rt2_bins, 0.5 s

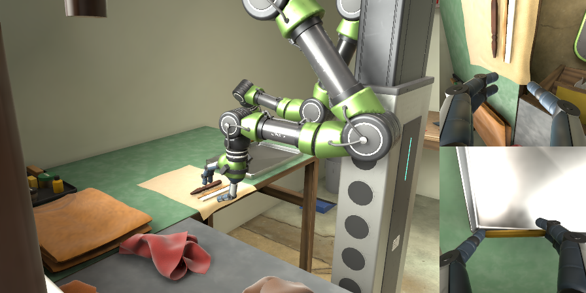R 556 -290 53, -1 0 -100, -17 99 0, 91, tips 0 -55 145, 12 46 147, -12 60 146. L 272 234 72, 64 0 -77, -77 1 -64, 48, tips 0 33 146, 12 -32 147, -12 -32 146. Base. Camera -468 974 534, 66 -69 -30, -72 -69 -1

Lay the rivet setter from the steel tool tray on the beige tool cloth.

0 128 128 129 128 128 128 98 128 120 128 128 134 128 128 135 128 128 128 128 128 128 128 157 128 128 128 128 128 128 128 128 128 128 128 128
